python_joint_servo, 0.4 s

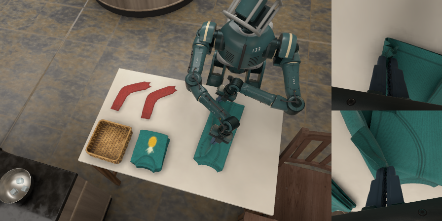R joints 89 2 -86 55 69 -101 59, 588 -51 91, 16 -30 -94, 15 95 -27, 4. L joints 79 16 -89 120 -103 73 -83, 295 -71 42, -3 -34 -94, 10 93 -34, 5. Torso joints 305. Base. Camera 1095 -58 1407, -42 -20 -88, -28 96 -8
right.servo_j([1.550, 0.027, -1.506, 0.958, 1.206, -1.754, 1.022])
right.gripper.move(0.004)
left.servo_j([1.382, 0.287, -1.557, 2.089, -1.801, 1.277, -1.441])
left.gripper.move(0.005)
torso.move(0.305)
base.move(0.000, 0.000, 0.000)

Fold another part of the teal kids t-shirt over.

right.servo_j([1.513, -0.113, -1.548, 0.799, 1.148, -1.716, 1.026])
left.servo_j([1.339, 0.365, -1.560, 2.132, -1.838, 1.210, -1.476])
